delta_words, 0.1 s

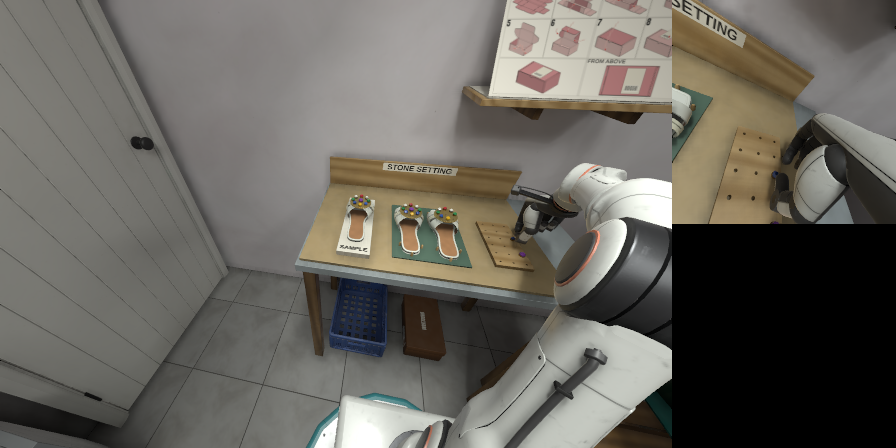R 597 501 543, -1 100 0, 55 0 84, 7, tips 24 46 155, 25 87 157, 9 62 105, -14 57 94, -30 56 84. Base. Camera 1364, 0 64 77, 100 0 0

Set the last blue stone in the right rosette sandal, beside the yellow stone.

R down 4 tipaway 0 close 1i500500500m500500500r500500500l500501500 B500500500
